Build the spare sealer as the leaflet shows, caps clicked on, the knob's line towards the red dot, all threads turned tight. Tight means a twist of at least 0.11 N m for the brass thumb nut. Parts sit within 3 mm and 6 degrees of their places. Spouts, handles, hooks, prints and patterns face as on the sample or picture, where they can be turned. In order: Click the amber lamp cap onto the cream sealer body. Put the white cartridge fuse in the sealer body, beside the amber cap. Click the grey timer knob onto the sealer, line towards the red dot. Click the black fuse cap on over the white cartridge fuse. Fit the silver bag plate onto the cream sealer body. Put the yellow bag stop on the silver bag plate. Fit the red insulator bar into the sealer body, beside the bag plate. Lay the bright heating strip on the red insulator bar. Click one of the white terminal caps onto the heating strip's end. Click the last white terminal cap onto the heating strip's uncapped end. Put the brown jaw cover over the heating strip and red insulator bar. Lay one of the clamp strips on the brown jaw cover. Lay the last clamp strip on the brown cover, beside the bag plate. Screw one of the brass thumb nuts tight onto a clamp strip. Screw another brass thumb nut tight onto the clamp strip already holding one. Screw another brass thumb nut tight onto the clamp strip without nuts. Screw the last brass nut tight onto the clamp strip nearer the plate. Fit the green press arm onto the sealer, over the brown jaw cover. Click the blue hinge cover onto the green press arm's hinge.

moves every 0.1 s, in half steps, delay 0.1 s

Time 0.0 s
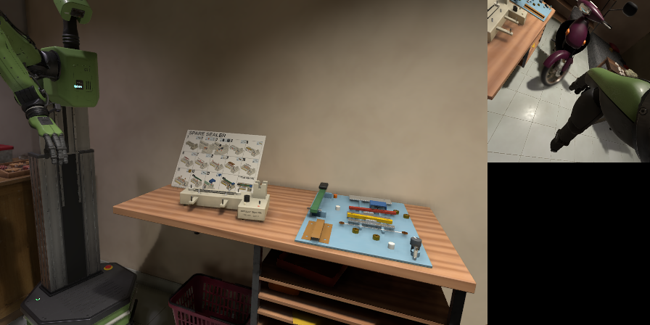C511 R349552494500600500581500441096t515488623i521606624m504606625r487607622e305440483

hold
R500490500499500497500
R499478502497500493500
R499468502495500489500
R496466502492500490500
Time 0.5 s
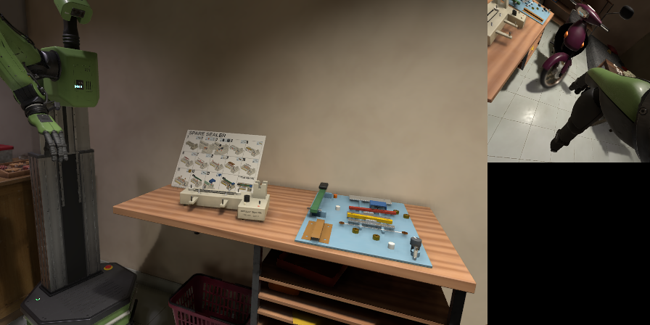C511 R350549494503600499581497441096t515488623i521606624m504606625r487607622e301439483

R497474501494500491500
hold
hold
hold
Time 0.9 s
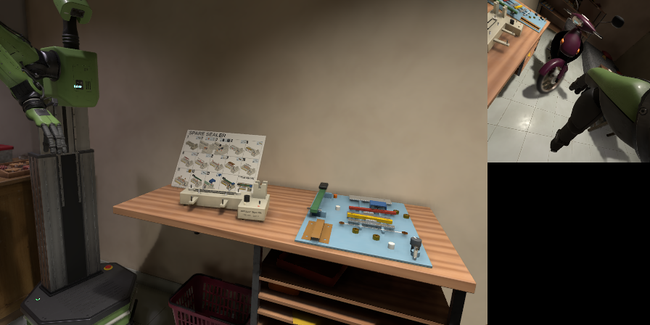C511 R349545494508600496580491441096t515488623i521606624m504606625r487607622e293440482

R502500501
hold
Rm500498500
Ri498500500m500481499r500489501
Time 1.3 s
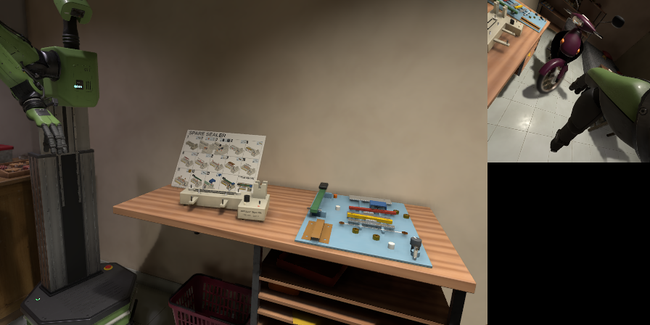C511 R349545494508600496580491441096t515488623i521606624m504606625r487607622e293440482

Ri496500500m500456485r500458494
Ri495500500m502445462r502437467
Rm502459456r503450448
Ri498500500m502483469
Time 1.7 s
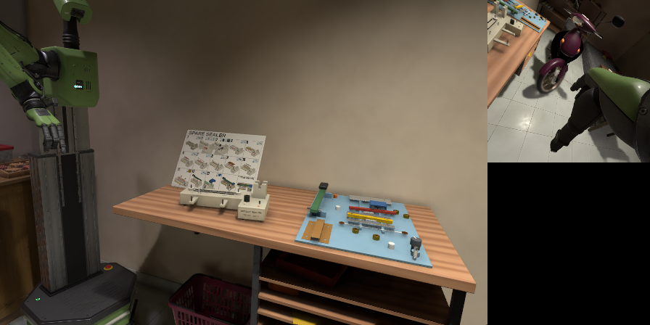C511 R349545494508600496581491441076t515488623i517605624m505552599r488550602e293440482

Rr501496479
Rm500499494r500499493
Rt500501500i500499500m500500496r500500495
R502506487500498500500t500509501i500491501m500500497
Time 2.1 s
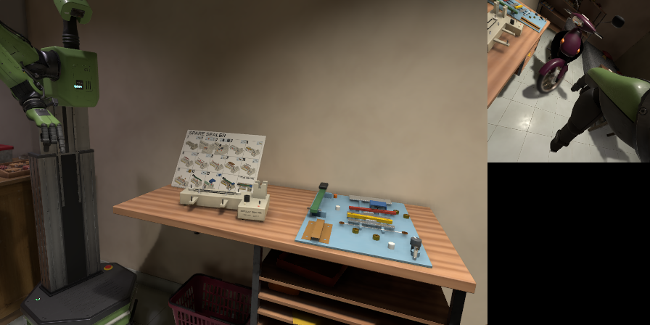C511 R349545494508600496580491441072t515488623i515605624m506544577r490539569e293440482

R504514464502496501500t500513501i500489501r500501498
R506524437503494499500t500515501i500485501
R502530410507492497500t500513500i500486500
R493532395509488497500t500513500i500487500
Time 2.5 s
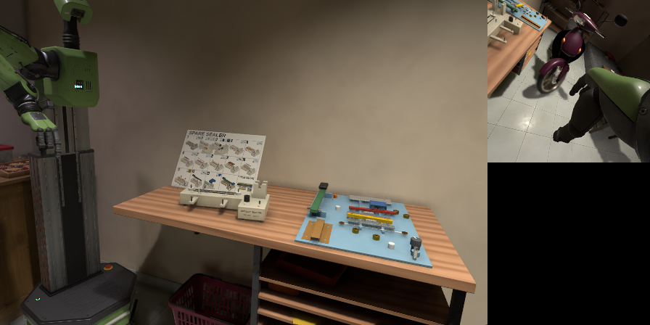C511 R350549485508600497582492444049t515503624i516590625m506544575r490540566e288443481

R482528390511488495500t500514500i500488500
R472520390512486493500t500513500i500488500
R462512394512486493500t500510500i500488500
R452502399510486492500t500508500i500495500
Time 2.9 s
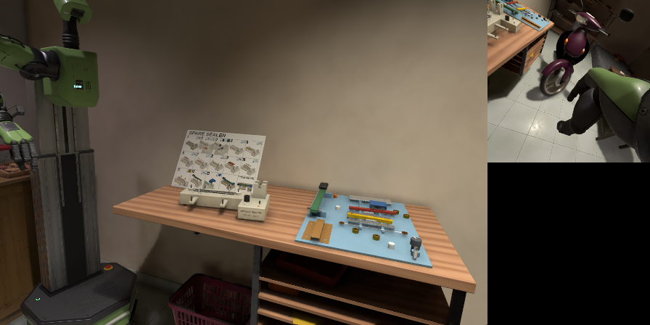C511 R346554463512599506587493451025t515519624i516574625m506544575r490540566e272453481

R441494404510488492500t500502500i500496500
R431488409507490493500t500503500i499498500
R425482415506490494500t500504499i500494499m500500499
R419476423504492493500t501517495i502482495m500500497r500500498
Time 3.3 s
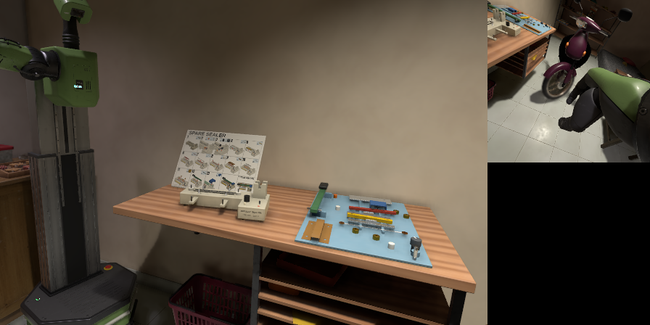C511 R333553443516598514590491458018t515524624i515569625m506544574r490540566e264460482

R416470431503494495500t500506499i500494499m500500499r500500499
R413468436501496496500t500496501i499506501m500500501r500500501
R410464441498496496500
R408464447498498496500r500500501
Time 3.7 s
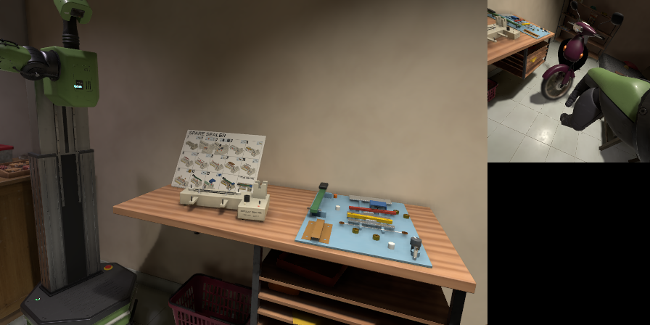C511 R315546429520597516592488462010t515529623i516564624m506544574r490540566e259464484

R406460453497500498500
R404458456494500498500
R405456459491502499500
R404454463489504498500
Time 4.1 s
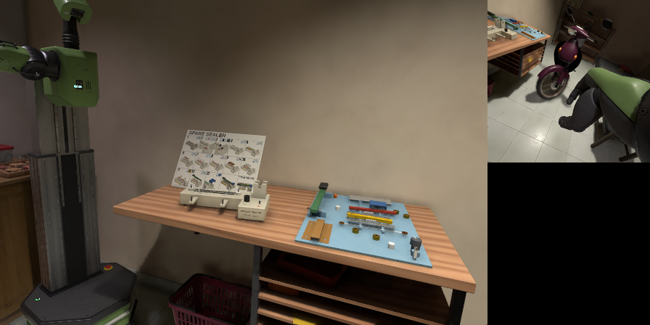C511 R295538419522597512592484463016t515525624i515568625m506544574r490540566e256467485

R404452468488506500500
R408452473487506501500
R412454478487508501500
R424460484489508502500
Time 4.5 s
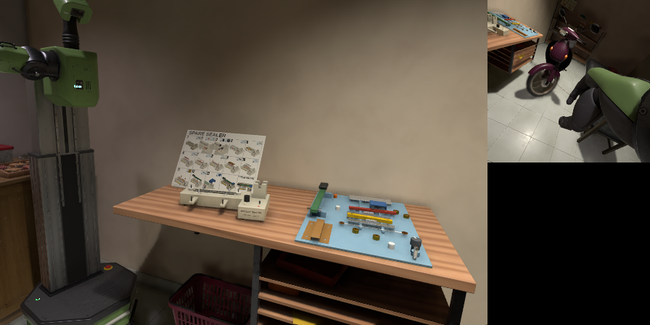C511 R276528413523597503590480461016t515525624i515568625m506544574r490540566e253470486

R440468489491506503500
R463480495494504501500
R484492499497502501500
hold
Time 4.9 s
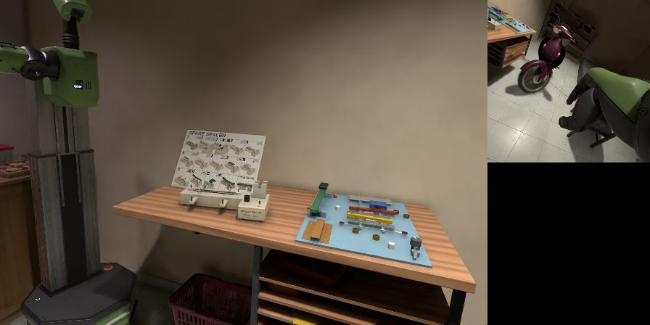C511 R264522410522597496588478458016t515525624i515568625m506544574r490540566e252471486

hold
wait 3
R502498501
hold
hold
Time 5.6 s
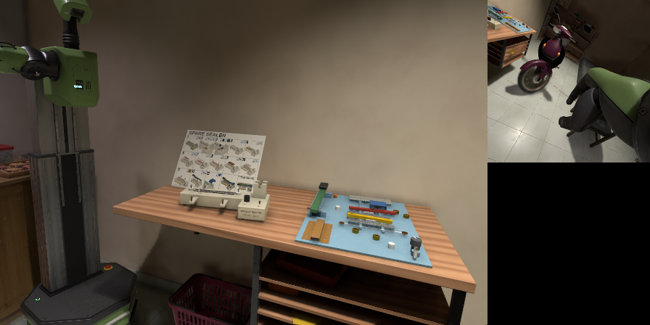C511 R264522410522598496588479458016t515525624i515568625m506544574r490540566e252471486

R502500501
B502500497
B507500489
B514500478
R500500500 B521499466
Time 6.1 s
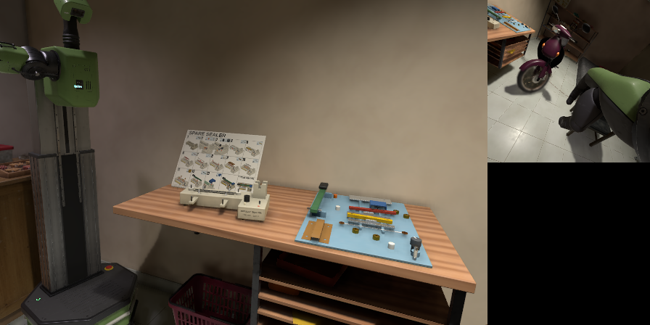C511 R262522410522598496588479457016t515525624i515568625m506544574r490540566e252471486

B528499455
R498500499 B535498446
B540498439
R500502500 B544497431
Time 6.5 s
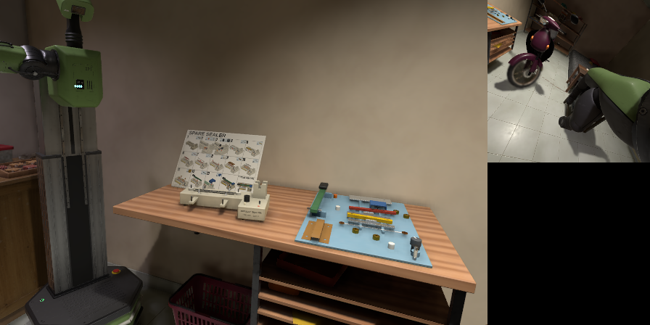C511 R245522410521598493581479445016t515525624i515568625m506544574r490540566e246471487

R500502500 B548497426
B551496421
B553496419
R500500500 B553496417
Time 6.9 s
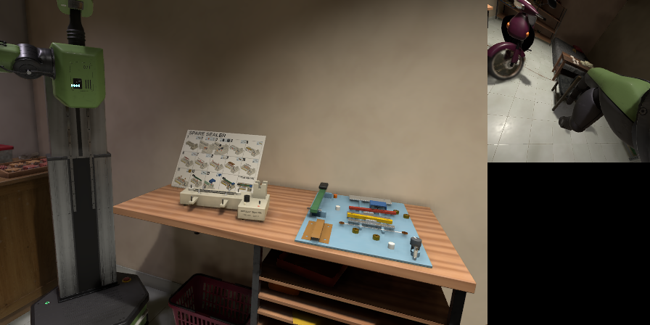C511 R219522414519598489567479429016t515525624i515568625m506544574r490540566e237471488

B553496419
B552496419
B550496423
B546497428
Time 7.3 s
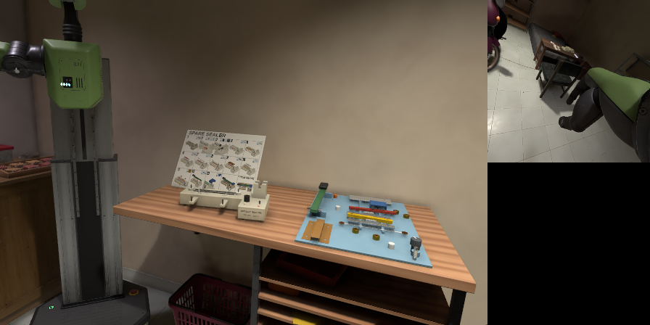C511 R192522425516598485548479415016t515525624i515568625m506544574r490540566e227471493

B542497436
B537498444
R500498500 B531498452
R501498498 B525498462
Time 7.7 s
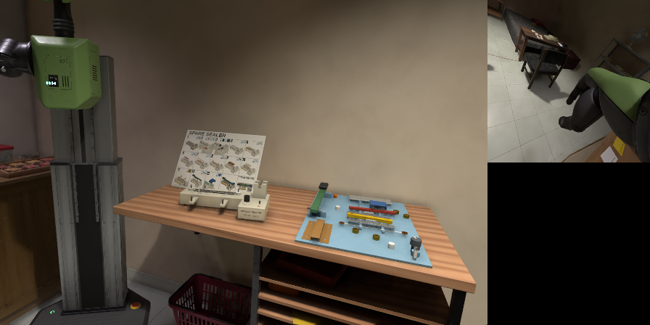C511 R174522436513598482532479408016t515525624i515568625m506544574r490540566e220471498

B518499472
R502500501 B511499485
R504500498
B502499502
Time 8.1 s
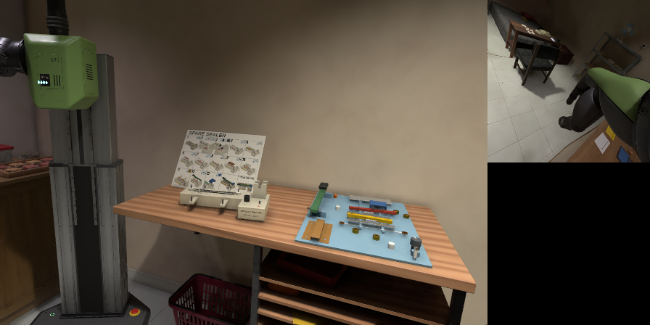C511 R168523441511598481526479406016t515525624i515568625m506544574r490540566e218471500

B503499508
B506499515
B508499522
R503500495 B510500529
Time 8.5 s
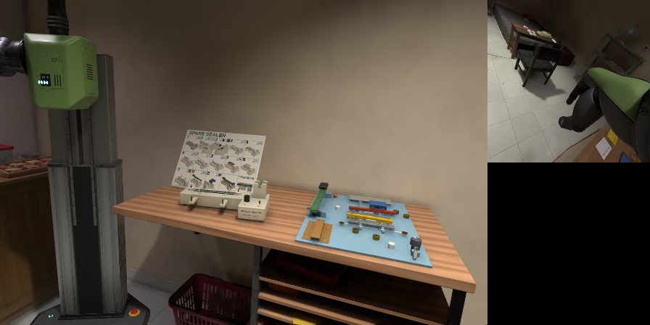C511 R171522435512597481528479407016t515525624i515568625m506544574r490540566e219471496

B513500535
B515500541
B517500546
R502500497 B519500553
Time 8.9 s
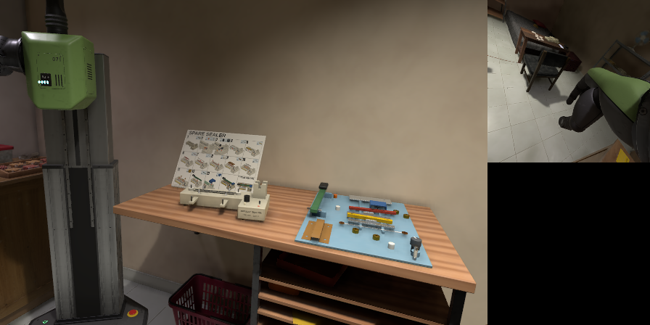C511 R182522413514597483537479410016t515525624i515568625m506544574r490540566e223471481

B521501559
B523501565
R504498498 B524501570
B526501574
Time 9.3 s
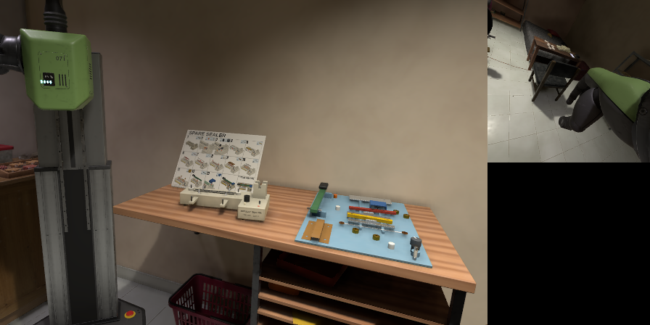C511 R205523381516598485551479417016t515525624i515568625m506544574r490540566e235471455

R503498499500498500500 B528502579
B529502583
B530503586
R503500499500500500500 B531503588
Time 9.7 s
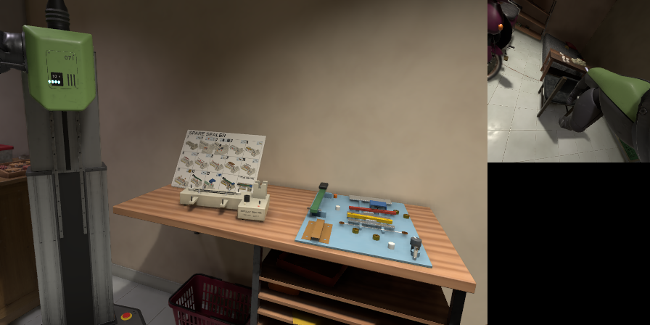C511 R244522344519598489568479430016t515525624i515568625m506544574r490540566e256471424

B533503590
B533503591
R502498501 B534504593
R504498501 B534504593
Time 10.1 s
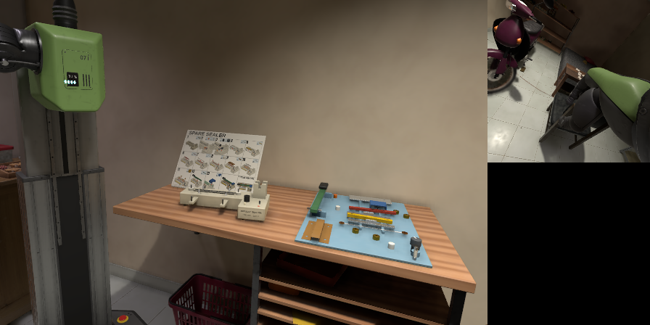C511 R297523313521598494583479449016t515525624i515568625m506544574r490540566e289471393

B534504592
B534504591
B534504591
B534504589
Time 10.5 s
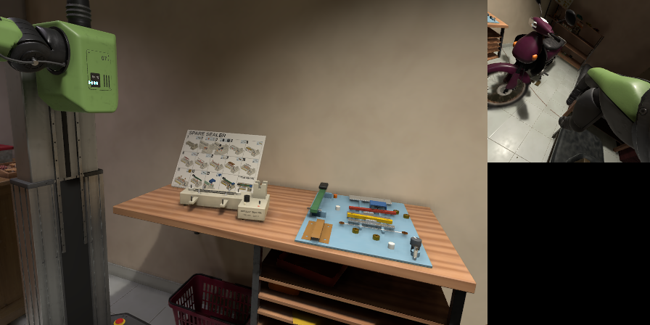C511 R361523295522598500594479473016t515525624i515568625m506544574r490540566e331471370

B534504587
R499498502 B533504585
B532503583
B531503580
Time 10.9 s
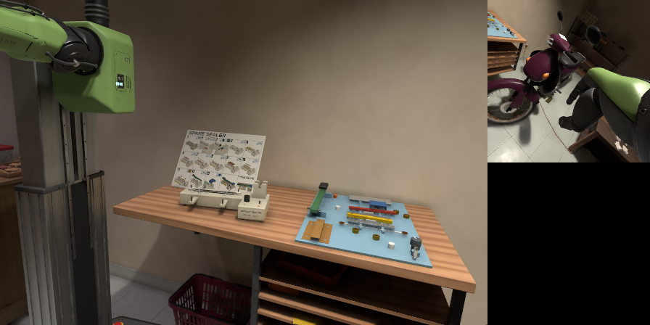C511 R426523294521598506598479497016t515525624i515568625m506544574r490540566e378471360

B531503578
B530503577
B528503572
B526503568
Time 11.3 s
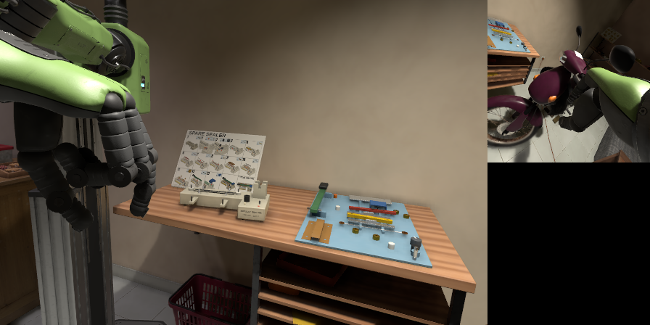C511 R482523308520598510596479520016t515525624i515568625m506544574r490540566e421471360

B524503564
R494498501 B523503560
B521502555
B520502550
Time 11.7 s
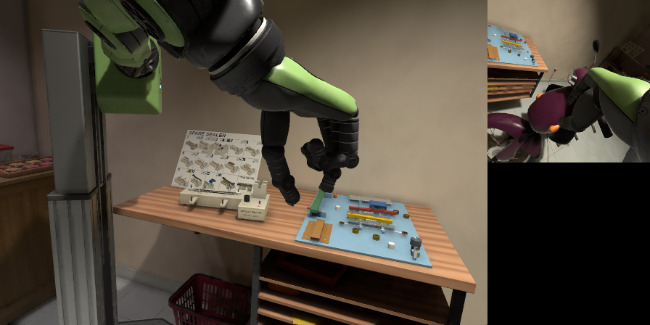C511 R524522328517598514590479538016t515525624i515568625m506544574r490540566e456471369

R498498499 B518502546
B516502541
B513502535
R496498499 B511502529
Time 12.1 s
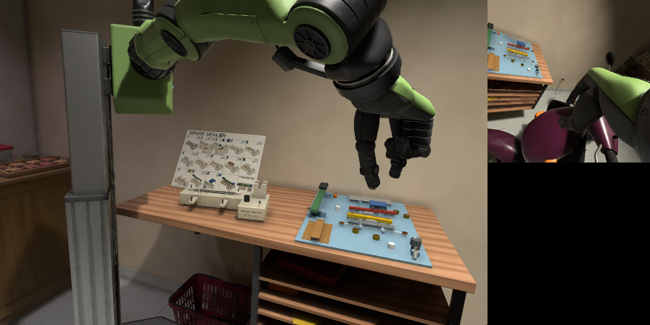C511 R551522347515598516585479549016t515525624i515568625m506544574r490540566e479471379

B509502524
R497500498 B507502518
R497500498 B504501513
B502501507
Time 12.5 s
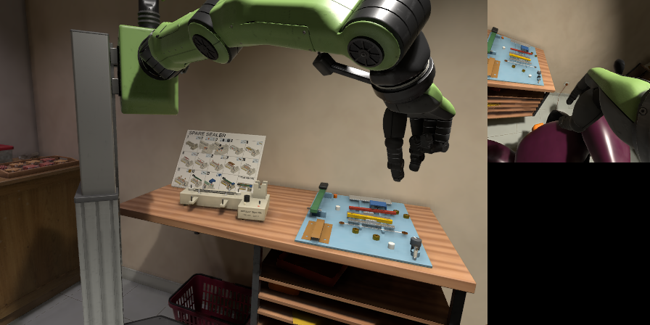C511 R563522357514598517581479554016t515525624i515568625m506544574r490540566e491471385

B501501506
B501501511
B501501520
R505500503 B502502530
